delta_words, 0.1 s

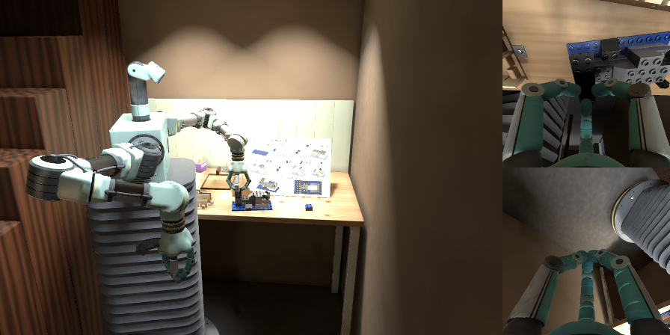R -205 641 889, 1 100 0, -1 0 100, 0, tips 0 -6 146, 7 6 146, -6 6 147. L -69 726 1668, -1 99 -13, 90 6 43, 19, tips 0 18 133, 15 -9 133, -15 -8 133. Base. Camera 810, 0 34 94, 100 1 0

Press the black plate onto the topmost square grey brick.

R right 0 tipaway 0t500504499i495498498m505497498 L down 1 away 3 tipaway 4 close 8t500496500i496503500m504502500 B500500500
